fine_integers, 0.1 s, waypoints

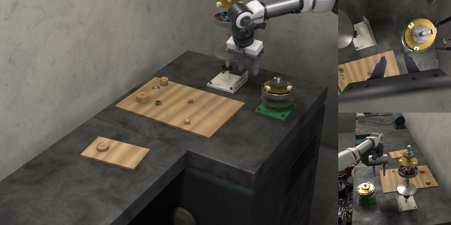R 676 -142 1016, -8 -29 -95, -96 27 0, 48. Base. Camera 302 1465 1856, 33 -79 -52, -93 -37 -3
67551,-14199,101579,17398,-22977,2719,4800,0,0,0

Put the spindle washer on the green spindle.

68502,-13974,101636,16674,-23533,2598,4554,-10,20,-3
